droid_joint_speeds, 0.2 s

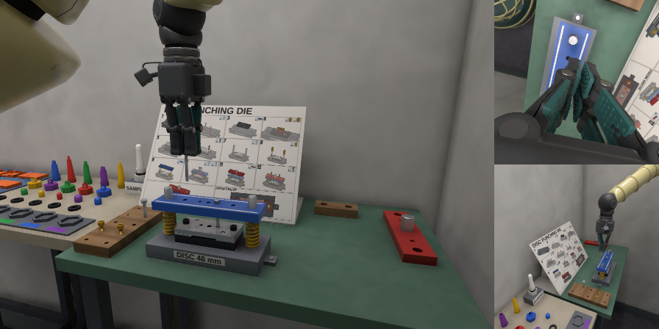R joints 159 42 25 124 -53 -63 -33, 579 -265 1007, 0 1 -100, 98 -21 0, 4. Torso joints 522. Base. Camera 21 -428 1114, 97 8 -24, 8 -100 0

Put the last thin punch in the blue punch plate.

[0.17, 0.19, -0.18, 0.14, -0.12, -0.05, -0.04, 1.00, 0.002, 0.000, 0.000, 0.00]
